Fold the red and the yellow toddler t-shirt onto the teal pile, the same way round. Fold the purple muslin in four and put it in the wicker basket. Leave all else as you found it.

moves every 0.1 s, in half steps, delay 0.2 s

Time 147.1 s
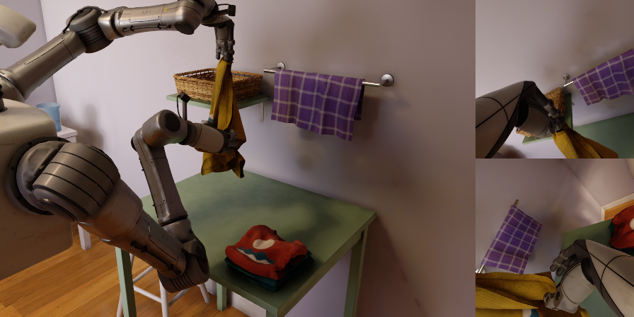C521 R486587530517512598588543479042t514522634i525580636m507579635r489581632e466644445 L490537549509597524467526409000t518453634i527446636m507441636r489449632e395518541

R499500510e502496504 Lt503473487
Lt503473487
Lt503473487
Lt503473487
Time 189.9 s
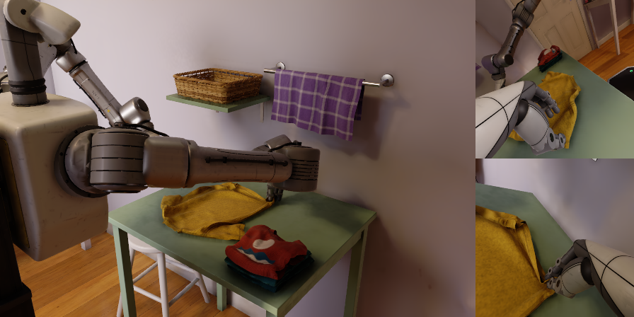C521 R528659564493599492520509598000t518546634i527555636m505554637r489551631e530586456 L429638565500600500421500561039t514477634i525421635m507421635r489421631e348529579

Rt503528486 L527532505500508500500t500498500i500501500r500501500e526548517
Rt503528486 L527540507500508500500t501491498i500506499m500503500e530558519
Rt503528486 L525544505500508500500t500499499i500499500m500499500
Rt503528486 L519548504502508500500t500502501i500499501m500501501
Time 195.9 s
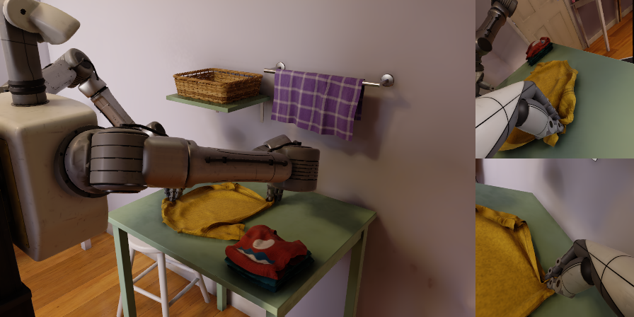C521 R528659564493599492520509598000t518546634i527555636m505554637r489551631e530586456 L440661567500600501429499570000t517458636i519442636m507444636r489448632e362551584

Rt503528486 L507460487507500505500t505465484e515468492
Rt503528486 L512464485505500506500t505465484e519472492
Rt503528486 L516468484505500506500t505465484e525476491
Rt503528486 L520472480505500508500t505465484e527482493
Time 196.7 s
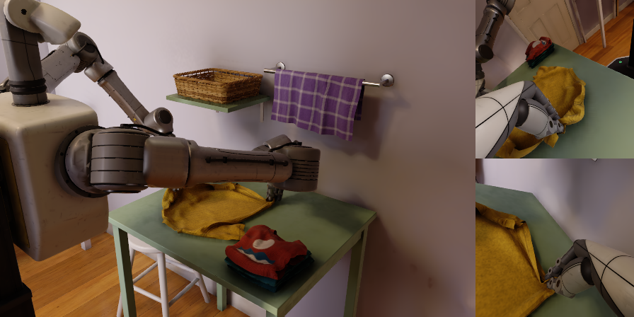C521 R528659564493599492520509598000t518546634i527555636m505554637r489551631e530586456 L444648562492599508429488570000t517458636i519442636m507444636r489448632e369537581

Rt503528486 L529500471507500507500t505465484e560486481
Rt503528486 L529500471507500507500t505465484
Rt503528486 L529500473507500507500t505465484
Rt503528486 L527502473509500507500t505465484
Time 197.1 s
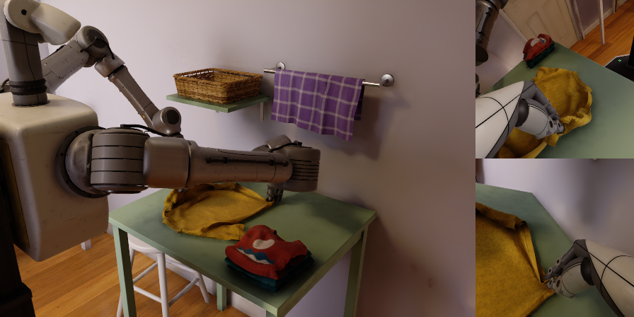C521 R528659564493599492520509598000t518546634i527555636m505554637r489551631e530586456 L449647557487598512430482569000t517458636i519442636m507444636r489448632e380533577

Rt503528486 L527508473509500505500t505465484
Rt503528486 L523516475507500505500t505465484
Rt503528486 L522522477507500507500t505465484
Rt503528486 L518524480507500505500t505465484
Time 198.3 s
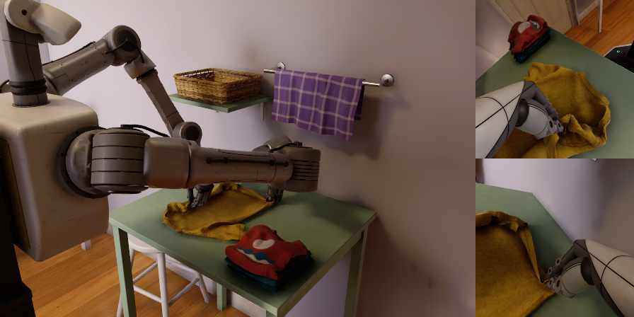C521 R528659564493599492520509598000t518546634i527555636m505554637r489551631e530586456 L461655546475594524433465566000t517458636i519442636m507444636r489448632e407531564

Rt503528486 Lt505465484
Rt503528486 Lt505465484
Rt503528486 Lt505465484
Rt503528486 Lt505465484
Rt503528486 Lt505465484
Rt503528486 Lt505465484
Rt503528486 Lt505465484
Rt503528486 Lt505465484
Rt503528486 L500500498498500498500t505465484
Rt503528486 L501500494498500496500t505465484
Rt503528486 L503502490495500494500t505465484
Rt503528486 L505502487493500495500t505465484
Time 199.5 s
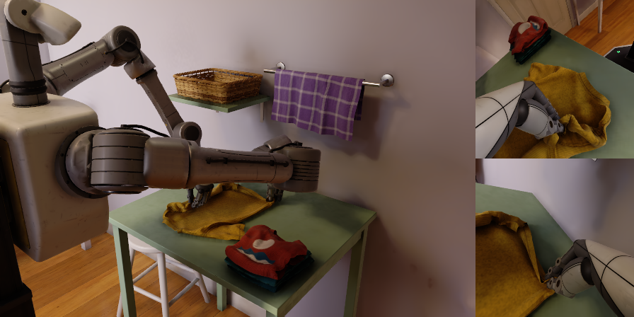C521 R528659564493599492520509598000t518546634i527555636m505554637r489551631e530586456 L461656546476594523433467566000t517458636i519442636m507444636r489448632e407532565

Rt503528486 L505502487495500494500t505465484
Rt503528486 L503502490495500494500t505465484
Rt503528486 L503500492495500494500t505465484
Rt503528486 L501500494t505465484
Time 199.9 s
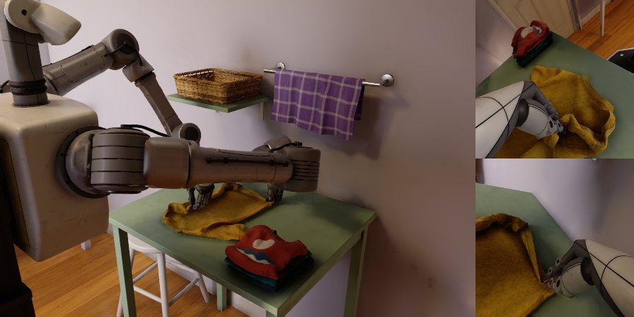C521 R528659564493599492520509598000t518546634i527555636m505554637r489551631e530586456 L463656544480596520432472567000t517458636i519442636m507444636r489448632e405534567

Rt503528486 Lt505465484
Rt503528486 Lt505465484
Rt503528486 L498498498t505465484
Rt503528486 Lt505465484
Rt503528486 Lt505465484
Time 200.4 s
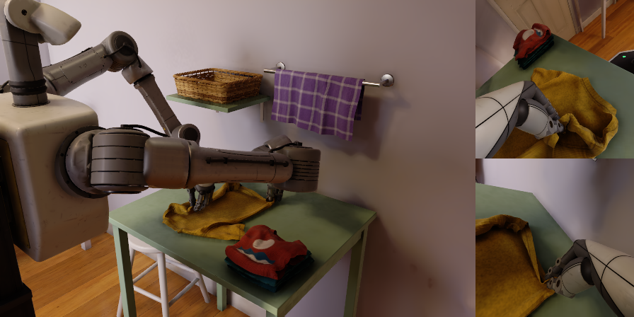C521 R528659564493599492520509598000t518546634i527555636m505554637r489551631e530586456 L463657543481597518431474568000t517458636i519442636m507444636r489448632e403536568

Rt503528486 Lt504466485m499510495
Rt503528486 L498498498498500496500t502479491i504510496m499501498r500493500
Rt503528486 L500498498495500494500t499502498i505494500m500490500r500478502
Rt503528486 L498498498493500495500t497516499i504483501m500478502r500479500
Rt503528486 L498496500495500494500t497520499i502484500m500483499r500487499
Rt503528486 L500496498495500494500i501487499m500489499r500492498
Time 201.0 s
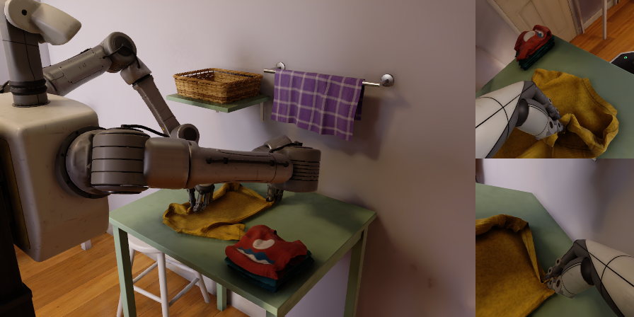C521 R528659564493599492520509598000t518546634i527555636m505554637r489551631e530586456 L464657543483597517431477568000t517457635i523440636m506440635r489440632e402537570

Rt503528486 L500498498493500495500t499506500i501495499m500498499
Rt503528486 L498498498493500495500i500498500
Rt503528486 L498498498495500492500
Rt503528486 L500498498495500492500t500499500
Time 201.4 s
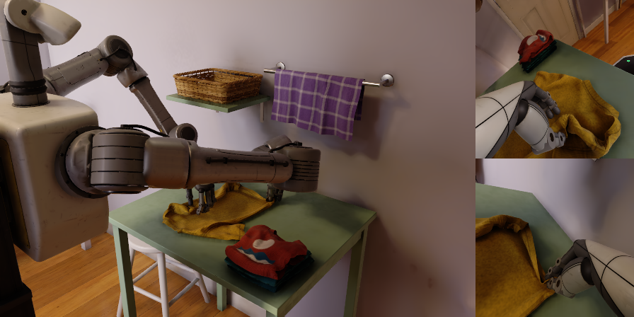C521 R528659564493599492520509598000t518546634i527555636m505554637r489551631e530586456 L464656542487598512430482569037t514476634i525423635m506423635r489424631e397540573

Rt503528486 L500498498495500494500
Rt503528486 L500498498493500495500
Rt503528486 L500498500495500494500
Rt503528486 L498498500
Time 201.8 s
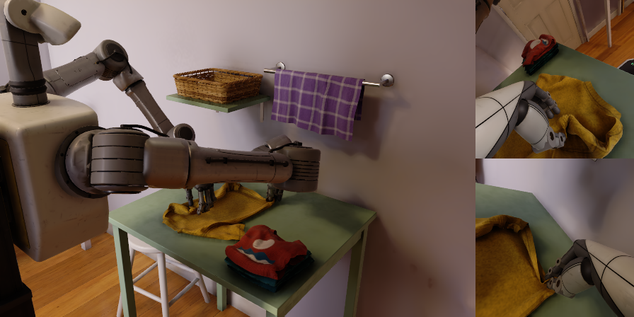C521 R528659564493599492520509598000t518546634i527555636m505554637r489551631e530586456 L464656542491599509429488570036t514475634i525423636m506423635r489423631e393544576

Rt503528486
Rt503528486
Rt503528486
Rt503528486
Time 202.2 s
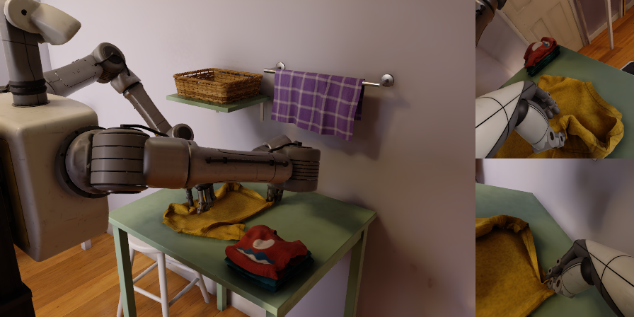C521 R528659564493599492520509598000t518546634i527555636m505554637r489551631e530586456 L464656542494600507429491570036t514475634i525423636m506423635r489423631e390546577

Rt503528486 L502498496498500498500
Rt503528486 L509496489495498494500
Rt503528486 L518492482493496493500
Rt503528486 L525486473491494493500
Rt503528486 L531478466493492493500
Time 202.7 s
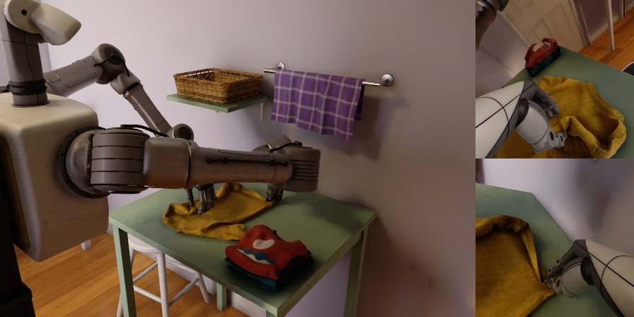C521 R528659564493599492520509598000t518546634i527555636m505554637r489551631e530586456 L465656541495600505429492570036t514475634i525423636m506423635r489423631e390547578

Rt503528486 L531470466497492494500
Rt503528486 L531462466500492498500
Rt503528486 L529460467500492500500
Rt503528486 L531466466500492500500
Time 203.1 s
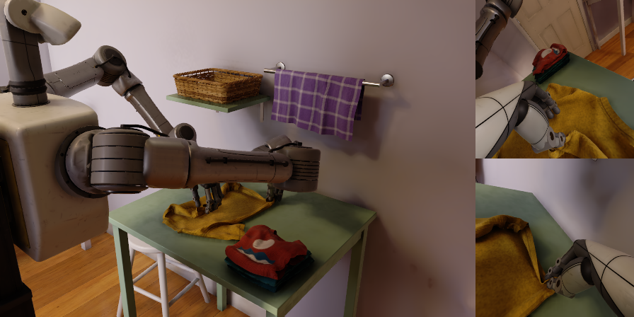C521 R528659564493599492520509598000t518546634i527555636m505554637r489551631e530586456 L472652535500600500425500566036t514475634i525423636m506423635r489423631e392547577

Rt503528486 L532478464500492500500
Rt503528486 L534488462500494498500
Rt503528486 L536494458500494498500
Rt503528486 L534498458500494500500
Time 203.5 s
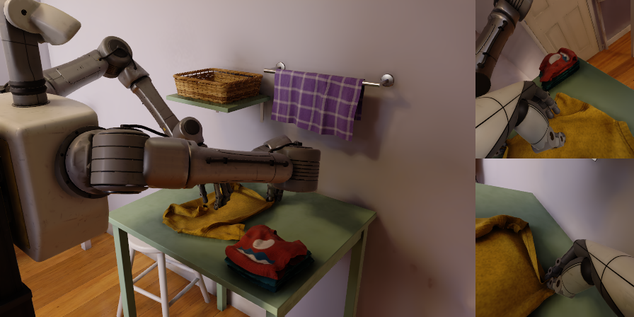C521 R528659564493599492520509598000t518546634i527555636m505554637r489551631e530586456 L478646529499600500421499562036t514475634i525423636m506423635r489423631e399540572

Rt503528486 L530498462500496500500
Rt503528486 L523498469500496498500
Rt503528486 L516498478
Rt503528486 L508498485
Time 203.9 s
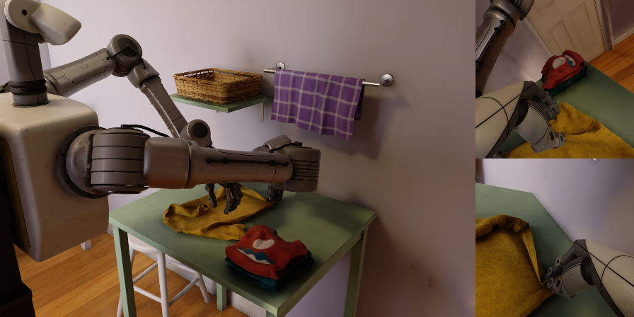C521 R528659564493599492520509598000t518546634i527555636m505554637r489551631e530586456 L486645519499600500419499558036t514475634i525423636m506423635r489423631e408539566

Rt503528486
Rt503528486 L500498496
Rt503528486
Rt503528486
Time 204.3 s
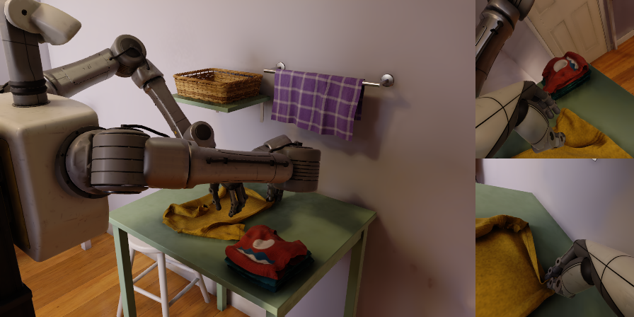C521 R528659564493599492520509598000t518546634i527555636m505554637r489551631e530586456 L489645516500600500418500557036t514475634i525423636m506423635r489423631e411539564

Rt503528486 L500500498
Rt503528486 L504508496
Rt503528486 L509520491500502500500
Rt503528486 L515530486500504500500
Rt503528486 L516538484500506500500
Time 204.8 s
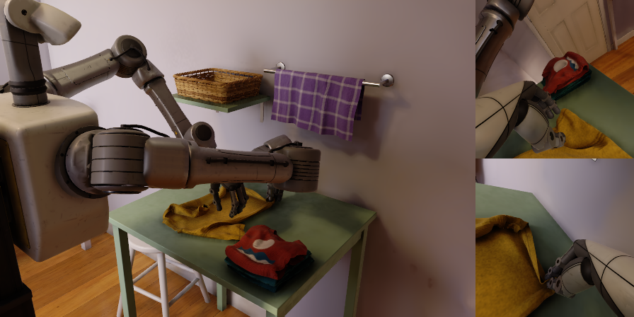C521 R528659564493599492520509598000t518546634i527555636m505554637r489551631e530586456 L489645516500600500418500557036t514475634i525423636m506423635r489423631e412540564

Rt503528486 L513544487500506500500
Rt503528486 L509544491
Rt503528486 L506538497500502498500
Rt503528486 L502530498
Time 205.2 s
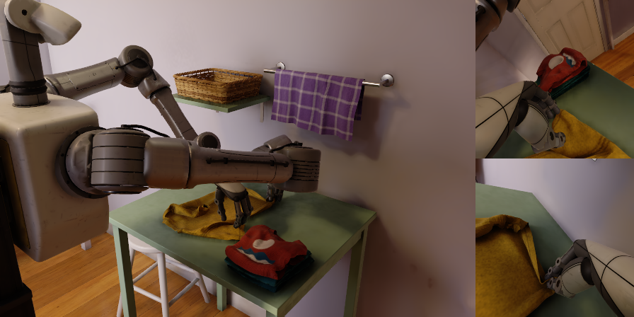C521 R529659564493599492520509598000t518546634i527555636m505554637r489551631e530586456 L493654513499600500420500560036t514475634i525423636m506423635r489423631e417548562

Rt503528486 L498522500
Rt503528486 L498514500
Rt503528486
Rt503528486
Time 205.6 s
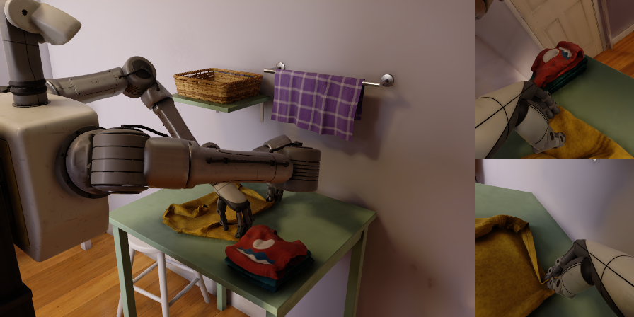C521 R528659564493599492520509598000t518546634i527555636m505554637r489551631e530586456 L494661512500600499421500561036t514475634i525423636m506423635r489423631e418555563

Rt503528486 L498504500
Rt503528486 Lm500499500
Rt503528486
Rt503528486 L496504500t500497500i500504500m500503500r500502500
Rt503528486 Lt501495500i500505500m500504500r500504500
Rt503528486 L494504503i500506500m500505500r500504500
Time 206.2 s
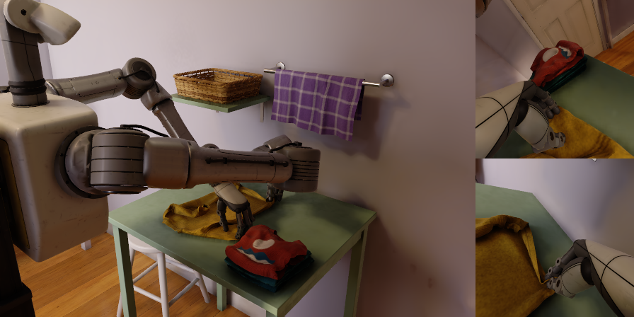C521 R528659564493599492520509598000t518546634i527555636m505554637r489551631e530586456 L494661512500600499421500561036t514475634i525423636m506424635r489423631e418556563

Rt503528486 L492504503t501495500i500506500m500505500r500504500
Rt503528486 L492504503t501496500i500506500m500504500r500504500
Rt503528486 L492504503t501496500i500506500m500505500r500504500
Rt503528486 L492504503t501496500i500506500m500504500r500504500
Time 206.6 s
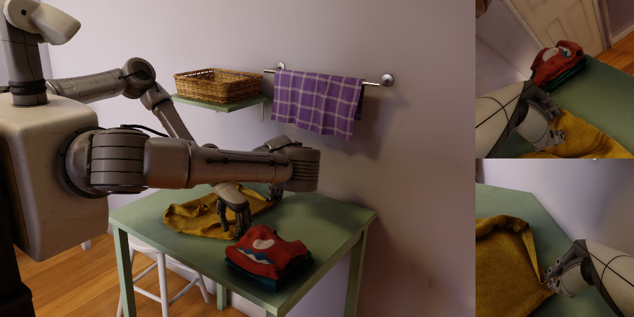C521 R528659564493599492520509598000t518546634i527555636m505554637r489551631e530586456 L494661513500600499421501561025t515471634i525430636m506430635r489428631e417556563

Rt503528486 L492504503t501496500i500506500m500505500r500504500
Rt503528486 L492504503t501496500i500506499m500505500r500504500
Rt503528486 Lt501496500i500507499m500505500r500504500
Rt503528486 L492504503t501496500i500506500m500505500r500504500
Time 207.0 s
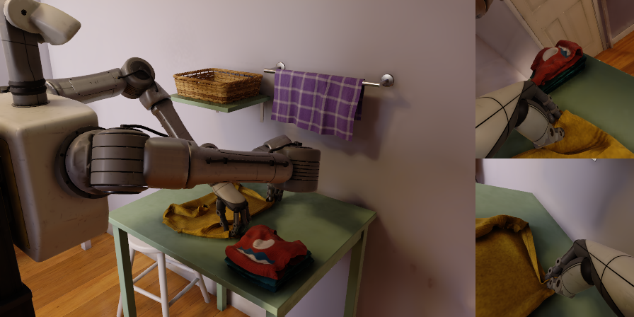C521 R528659564493599492520509598000t518546634i527555636m505554637r489551631e530586456 L493661513500600499421501561014t516467634i525437636m506435635r489433631e417556564

Rt503528486 Lt501495500m500505500r500504500
Rt503528486 L494504501t501496500i500505500m500505500r500504500
Rt503528486 Lt501495500i500506499m500505500r500504500
Rt503528486 Lt501494500m500505500r500504500
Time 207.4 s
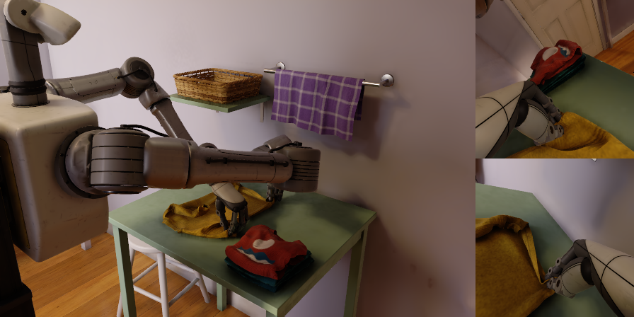C521 R528659564493599492520509598000t518546634i527555636m505554637r489551631e530586456 L492661514500600500421500561004t516462634i525443636m506442635r489438631e416555564

Rt503528486 Lt501496500m500505500r500505500
Rt503528486 Lt501492498i498505498m500502499r500506500
Rt503528486 Lt502480493i496512496m499506497r500506500
Rt503528486 Lt504470487i495517492m499509495
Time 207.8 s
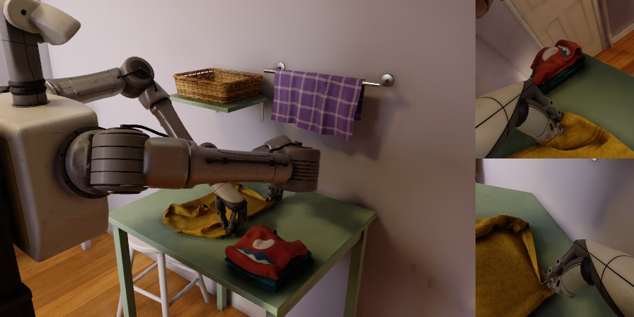C521 R528659564493599492520509598000t518546634i527555636m505554637r489551631e530586456 L492661514500600500421500561000t516461635i526446636m507445636r489443631e416555564

Rt503528486 Lt504467485i495519491m499510495
Rt503528486 Lt504467485
Rt503528486 Lt504467485
Rt503528486 Lt504468485
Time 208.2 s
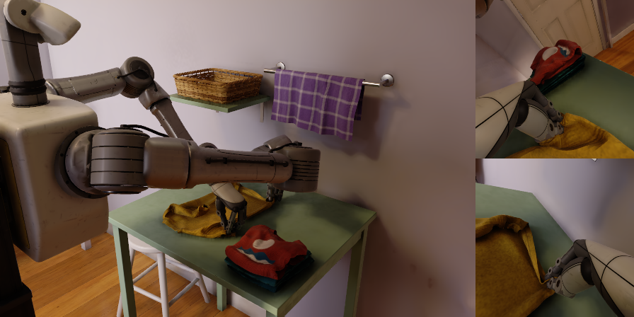C521 R528659564493599492520509598000t518546634i527555636m505554637r489551631e530586456 L492661514500600500421500561000t517460635i526446636m506447635r489448631e416555564

Rt503528486 Lt504468485e495518507
Rt503528486 Lt504468486e495524507
Rt503528486 Lt504468486e489530511
Rt503528486 Lt504468486e489534511
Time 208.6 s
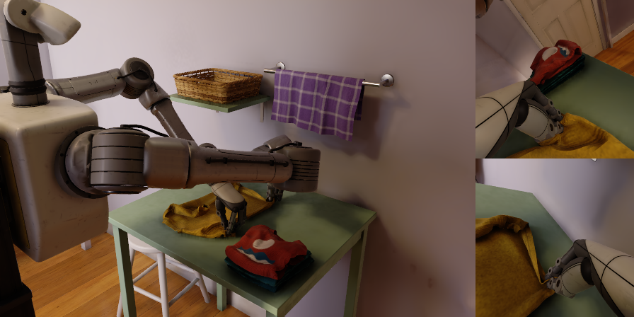C521 R528659564493599492520509598000t518546634i527555636m505554637r489551631e530586456 L492661514500600500421500561000t517459635i526446636m506447635r489448631e416556564

Rt503528486 Lt504468486e484540516
Rt503528486 Lt504469486e484546516
Rt503528486 Lt504468485e479552514
Rt503528486 L496504498t504469486e474562517
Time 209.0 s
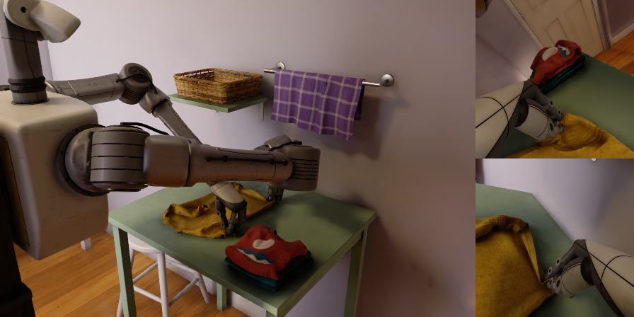C521 R529659564493599492520509598000t518546634i527555636m505554637r489551631e530586456 L492661514500600500421501561000t517459635i526446636m506447635r489448631e414560566

Rt503528486 Lt504469486e473572515
Rt503528486 Lt504469486e469578513
Rt503528486 L496504498t504469486e467588510
Rt503528486 Lt504469486e466596504
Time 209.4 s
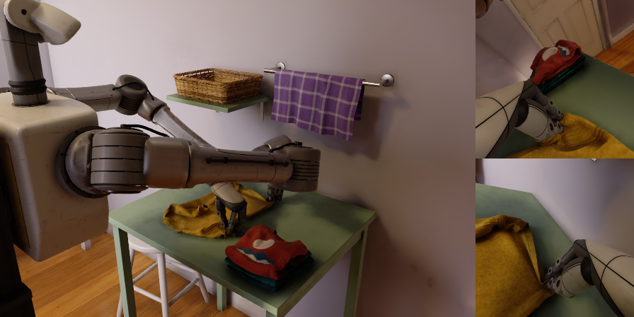C521 R528659564493599492520509598000t518546634i527555636m505554637r489551631e530586456 L492661514500600500421500561000t517459635i526445636m506447635r489448631e409570570

Rt503528486 Lt504469486e464600498
Rt503528486 Lt504469486e467602490
R498496498500506498500t503528486 L496502500t504469486e477574488
R498492498502512498500t503528486 L496498500t504469486e487532495
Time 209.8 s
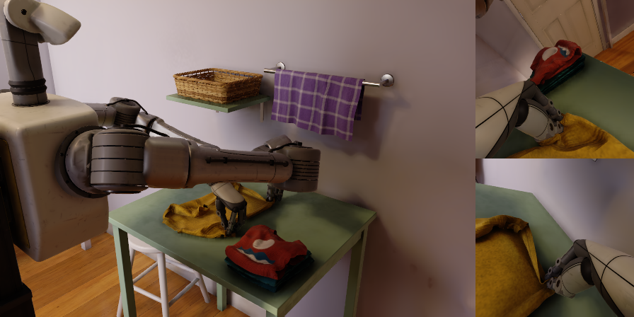C521 R528659564493599492520509598000t518546634i527555636m505554637r489551631e530586456 L492661514500600499421501561000t517459635i526445636m506447635r489448631e402587571

R498488498502520496500t503528486 L494492501500500498500t504469486e490510501
R496486498503526494500t503528486 L492484503498500496500t504469486e487504506
R494482501505530493500t503528486 L490476505497500494500t504469486
R494484501503530494500t503528486 L489474507497500494500t504469486
